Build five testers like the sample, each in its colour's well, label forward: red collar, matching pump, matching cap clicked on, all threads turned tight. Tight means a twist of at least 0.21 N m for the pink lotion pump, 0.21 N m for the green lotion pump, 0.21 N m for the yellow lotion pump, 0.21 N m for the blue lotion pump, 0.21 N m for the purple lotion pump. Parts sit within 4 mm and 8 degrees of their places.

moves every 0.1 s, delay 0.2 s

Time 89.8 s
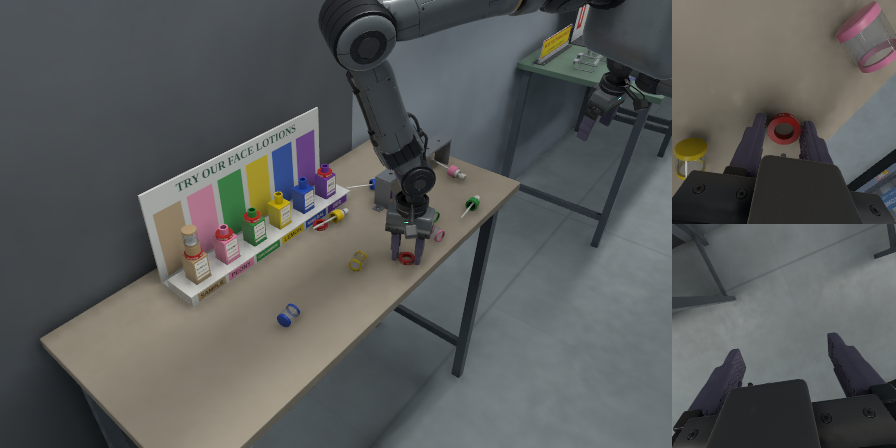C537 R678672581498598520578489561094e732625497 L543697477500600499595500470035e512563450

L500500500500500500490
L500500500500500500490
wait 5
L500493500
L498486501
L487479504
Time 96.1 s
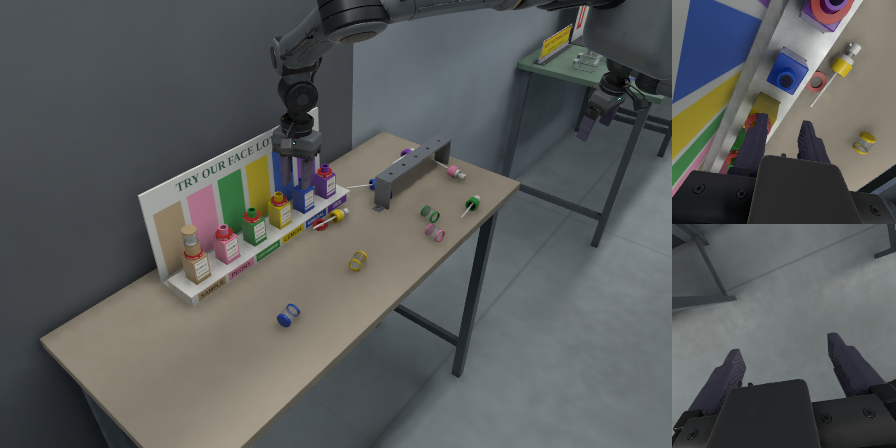C537 R678672581498598520578489561094e732625497 L486667507490599495591507459036e510555453

L546502516493512509500
L543505515493512509500
L532517512493511509500e498518539
L519530506493510508500e501521540
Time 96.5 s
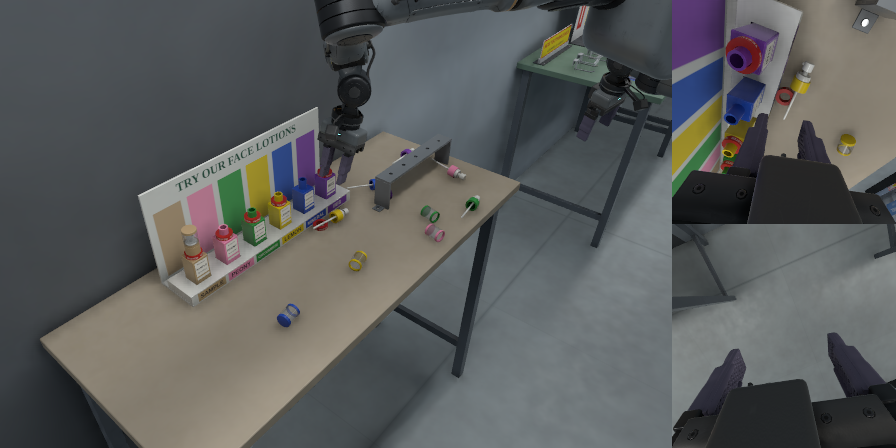C537 R678672581498598520578489561094e732625497 L506668515474596489580515442036e509560463

L504533501495507505500e503519527
L494530497498503502500e503513512
L491521496
L494513497
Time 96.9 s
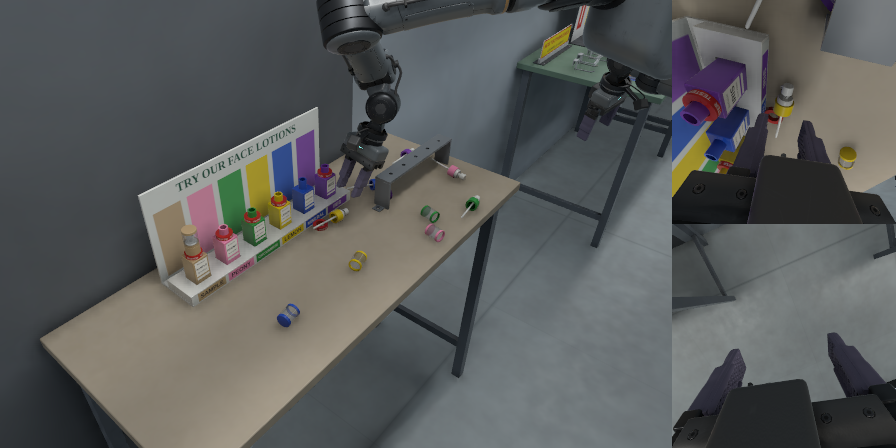C537 R678672581498598520578489561094e732625497 L510681516465593486572517433036e510568475

L498506499500500500500
hold
hold
L497506499
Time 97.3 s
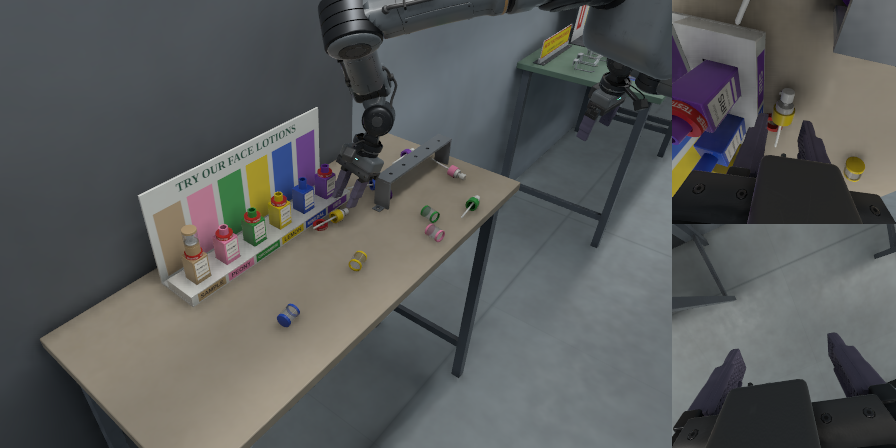C537 R678672581498598520578489561094e732625497 L508685515465592485572517433036e510569476

L495513499
L494519498
L493520497500499500484
L494516497
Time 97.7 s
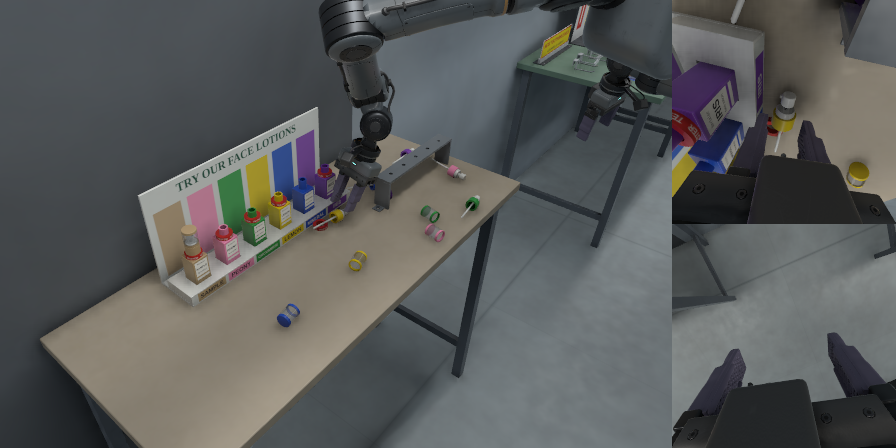C537 R678672581498598520578489561094e732625497 L506690514465592485572517433036e511571477

L496510498
hold
hold
L500502499500500500490
